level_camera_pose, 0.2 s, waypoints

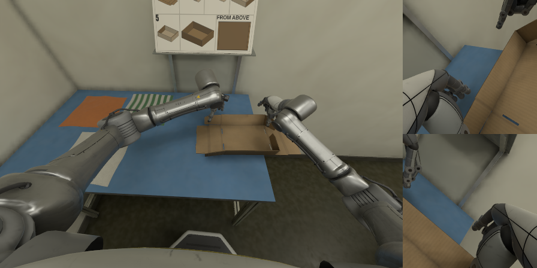R 310 514 559, -4 97 26, -13 -26 96, 73, tips 9 -10 133, 16 111 135, 7 47 80, -11 44 71. L 75 517 565, -5 99 -12, -48 -13 -87, 104, tips 9 10 133, 25 -113 135, 6 -113 135, -11 -113 132. Base. Head 5 50. Camera 1414, 0 77 64, 100 0 0
R578629390496597526487474596073t500500500i500500500m500500500r500500500 L519629391495599488452487413104t500500500i500500500m500500500r500500500 B500500500 E500500

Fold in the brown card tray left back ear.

R572631392496596527488473595072i500501500m500500499 L516629394495599487464487408104m500499501
